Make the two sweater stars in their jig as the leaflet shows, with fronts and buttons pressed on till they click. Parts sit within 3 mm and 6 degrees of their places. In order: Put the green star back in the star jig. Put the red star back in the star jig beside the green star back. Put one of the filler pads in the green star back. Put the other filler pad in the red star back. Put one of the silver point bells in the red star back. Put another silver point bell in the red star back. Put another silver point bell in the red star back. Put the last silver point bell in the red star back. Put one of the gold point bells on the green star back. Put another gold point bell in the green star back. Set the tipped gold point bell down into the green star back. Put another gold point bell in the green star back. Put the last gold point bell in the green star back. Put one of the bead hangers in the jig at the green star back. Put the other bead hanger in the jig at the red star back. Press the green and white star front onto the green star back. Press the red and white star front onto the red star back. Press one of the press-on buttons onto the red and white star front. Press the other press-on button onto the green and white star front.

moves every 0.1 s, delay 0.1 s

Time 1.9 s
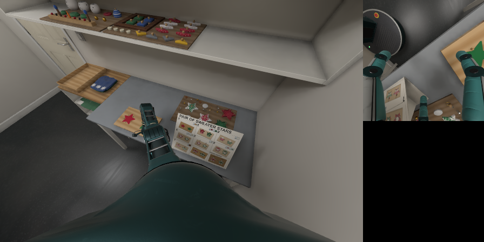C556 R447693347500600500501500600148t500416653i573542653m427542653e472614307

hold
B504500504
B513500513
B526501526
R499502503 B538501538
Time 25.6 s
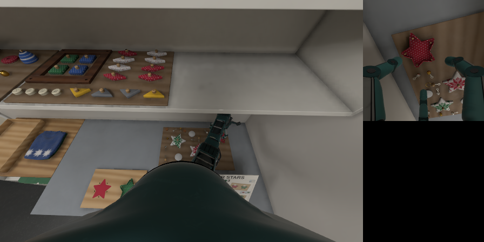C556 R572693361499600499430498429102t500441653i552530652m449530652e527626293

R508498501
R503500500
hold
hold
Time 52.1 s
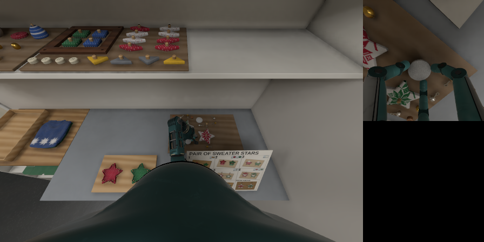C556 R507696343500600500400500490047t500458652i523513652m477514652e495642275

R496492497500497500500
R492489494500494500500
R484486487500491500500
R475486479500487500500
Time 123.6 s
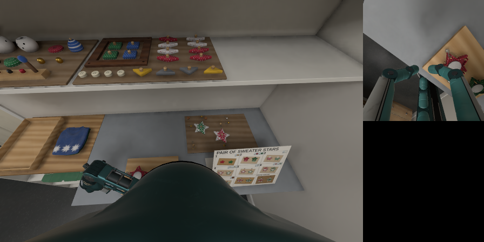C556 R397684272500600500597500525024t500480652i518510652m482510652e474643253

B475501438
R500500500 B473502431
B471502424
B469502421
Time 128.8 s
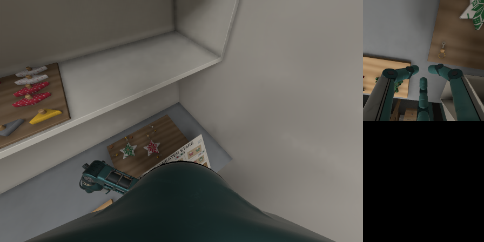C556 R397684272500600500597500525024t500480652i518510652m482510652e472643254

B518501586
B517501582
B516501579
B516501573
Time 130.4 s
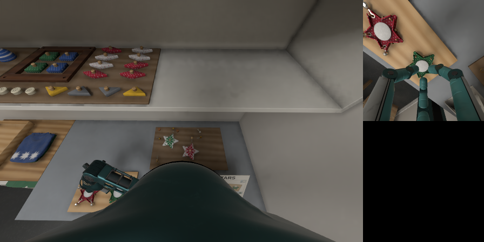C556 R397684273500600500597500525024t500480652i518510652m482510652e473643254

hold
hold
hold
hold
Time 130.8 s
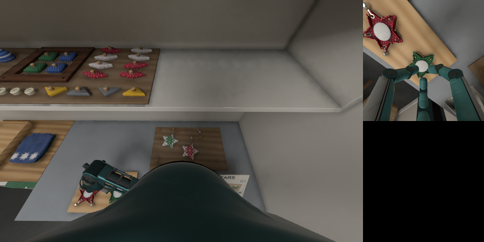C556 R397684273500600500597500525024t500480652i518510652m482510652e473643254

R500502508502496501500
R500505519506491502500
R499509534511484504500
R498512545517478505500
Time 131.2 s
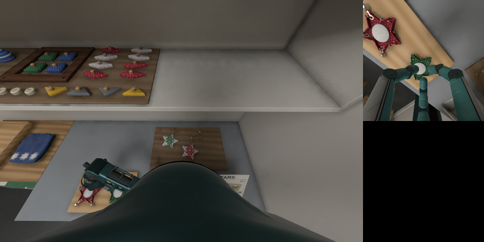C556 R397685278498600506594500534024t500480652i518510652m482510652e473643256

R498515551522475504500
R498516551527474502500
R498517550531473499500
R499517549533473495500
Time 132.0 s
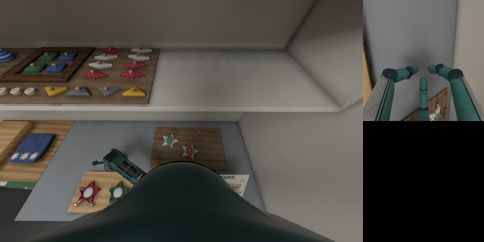C556 R396699326476568569533438572024t500480652i518510652m482510652e470641262

R509511550519468477500
R516509551514469478500
R525506549508470481500
R532504545505470484500
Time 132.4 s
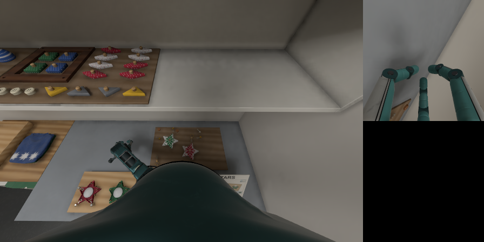C556 R402703347462562569479422559024t500480652i518510652m482510652e467636274

R539501540503470488500
R544499536504471491500
R548497532506472493500
R552497528509472493500
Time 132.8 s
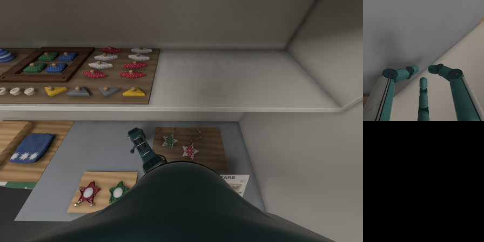C556 R420703363445564553447424537024t500480652i518510652m482510652e475634284

R555498525511474492500
R557499523513475491500
R559500520514476488500
R561501518515477485500
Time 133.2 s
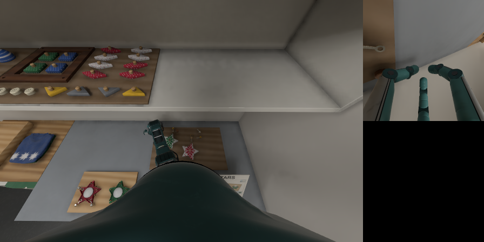C556 R445702372435564541429429500024t500480652i518510652m482510652e486635287

R561501514513477482500
R561502511512477480500
R562502508510477478500
R562502504508478476500
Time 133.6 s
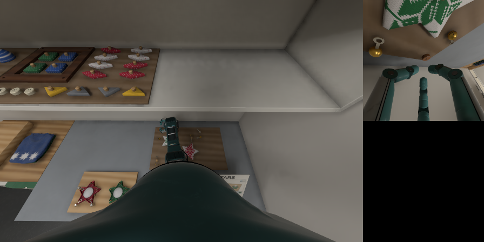C556 R471703377443575532419454463024t500480652i518510652m482510652e495635288

R562502501505478475500
R562503498502478475500
R562502497500479476500
R563503495497480477500
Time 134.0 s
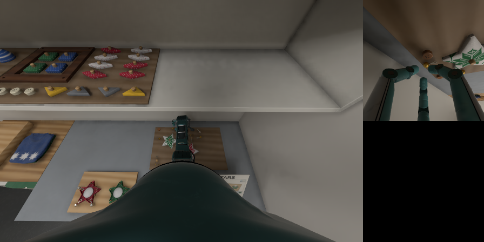C556 R499705376464591520425485435024t500480652i518510652m482510652e502635289

R562503493495482478500
R559503493494483480500
R552503492494485483500
R544501493495488486500
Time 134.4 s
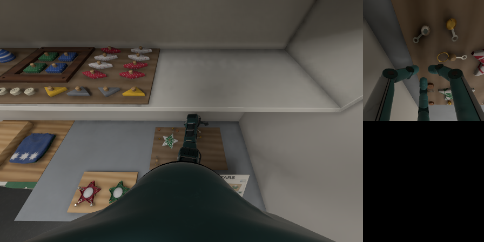C556 R525706373489599506442498419024t500480652i518510652m482510652e508632293

R532501494496491490500
R521500497497494493500
R511500498498497496500
R505501499499499498500
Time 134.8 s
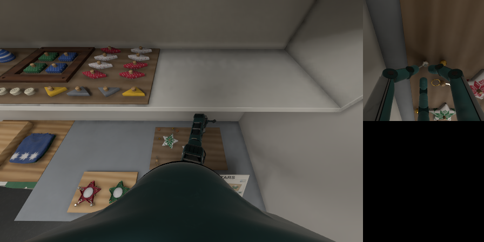C556 R535707371499600500450500413024t500480652i518510652m482510652e511630294

hold
R500500500
hold
hold
R500506498500499500500
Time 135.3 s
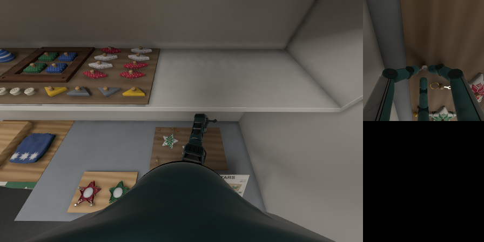C556 R536707371500600500450500413024t500480652i518510652m482510652e511630294

R500513497500498500500
R500514497
R500511499
R500508500
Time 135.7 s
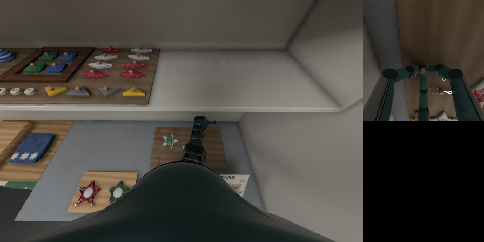C556 R536712370500600500452500413024t500480652i518510652m482510652e512630295

R500505500
R500502500
hold
hold
hold
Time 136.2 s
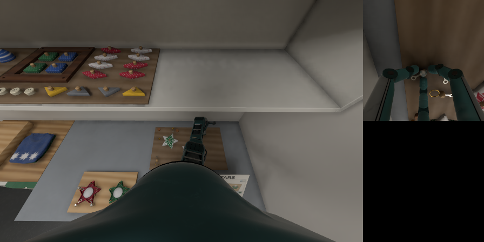C556 R536713370500600500452500413024t500480652i518510652m482510652e512629296

Rt500504500i496498500m504498500
hold
Rt500504500i496498500m504498500
Rt500504500i496498500m504498500
Rt500504500i496498500m504498500
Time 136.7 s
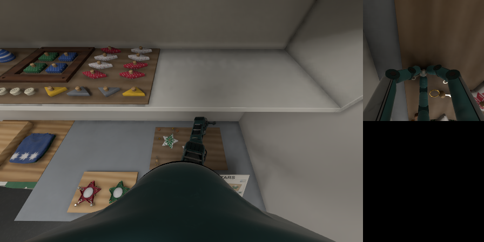C556 R536713370500600500452500413015t500484652i514508653m486508653e512629296

Rt500499500i499499500m501499500
Rt500503498i495497497m505497497
Rt500506496i491495494m509495494
Rt500509496i489494494m511494494
hold
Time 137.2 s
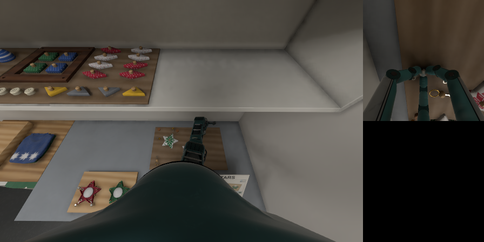C556 R536713370500600500452500413013t500485651i513507652m488507652e512629296

R500498500t500507497
R500496500
R500493500
R500490500
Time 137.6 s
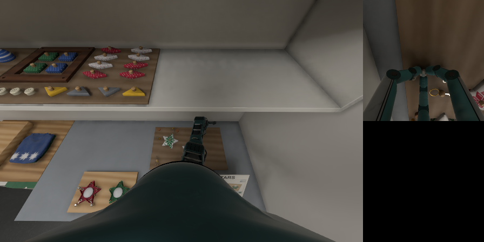C556 R536711370500600500452500413012t500485652i513507652m488507652e512630295

R500489500
R500491500
R500494500
hold
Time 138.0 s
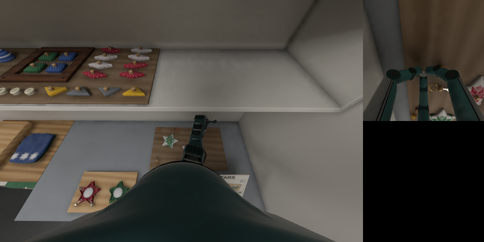C556 R536708370500600500452500413012t500485652i513507652m488507652e511631293

hold
hold
R497500501500499500500t500506497i491495495m508495495
R491500502500498500500t500505498i492495496m507496496
R479499505500496500500i493495496
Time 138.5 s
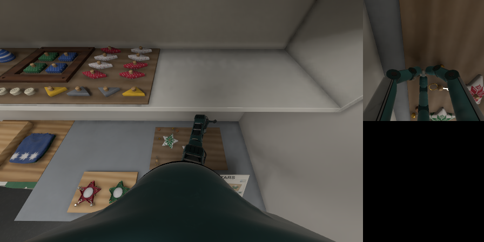C556 R535708370500600500452500412012t500485652i513507652m488507652e510631293

R466497507500494500500t500504498i494496496m506496497
R451496509499491500500i494496497m506496497
R441496510499489500500i494496497m505497497
R437495509500489500500i494496497
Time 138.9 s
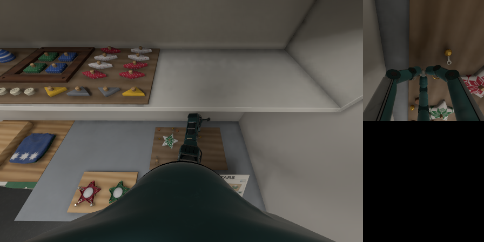C556 R515706374500600499464499407013t500485652i513507652m487507652e503631295

R436494505500489501500i494496497
R435494501500489501500t500504499m505497498
R435495498501489500500i495496497
R436496494501488500500
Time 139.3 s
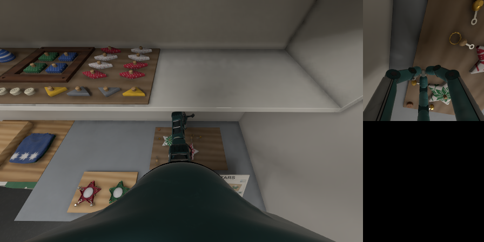C556 R491704375500600499478499403013t500485652i513507652m487507652e492631294

R436498490500488500500
R437500485499489501500
R439501480499489501500
R441503475499488500500
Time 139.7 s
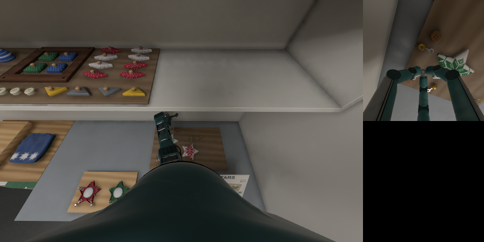C556 R460704369501600499497499400013t500485652i513507652m487507652e481632291

R443504471499488499500
R445505467499488500500
R446505464499488500500
R449505461499489500500
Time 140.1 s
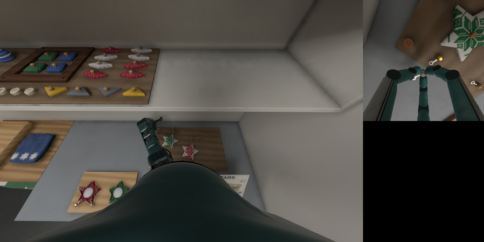C556 R436706355502600499515498401013t500485652i513507652m487507652e472633285

R450505460499489501500
R451504458499488502500
R451502457500488502500
R453499456500488501500
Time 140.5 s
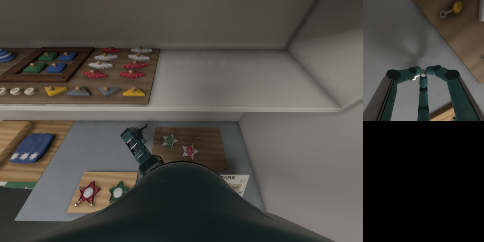C556 R417707340502600498530498405013t500485652i513507652m487507652e465634277

R454495455500488501500
R456491454500489501500t500504498i495496498
R458489453500489501500
R461488451500489501500
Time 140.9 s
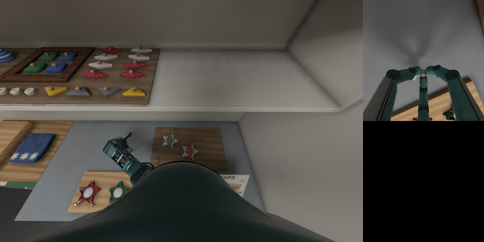C556 R398705320501600499546499411013t500485652i513508652m487507652e459634269

R464488448500490500500
R469490444500490500500
R473494442500489500500
R480501441500489500500
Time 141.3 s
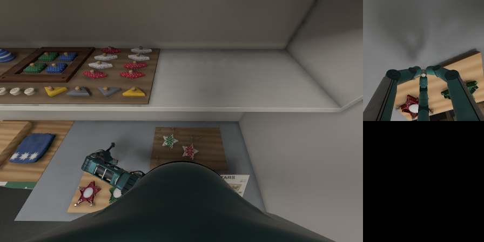C556 R383700297501600501559500419013t500485652i513508652m487507652e454633259

R485506443499489501500
R491510449499490501500
R495510459499492501500
R498509475499495500500
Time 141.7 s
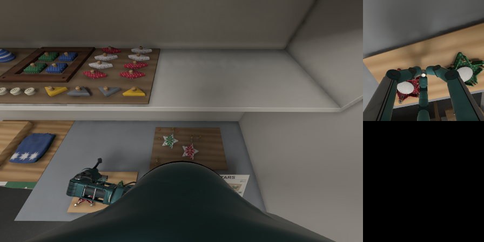C556 R376703273500600501572500430013t500485652i513508652m487507652e454635251

R499507490499498500500
R499504498
hold
Ri495496497
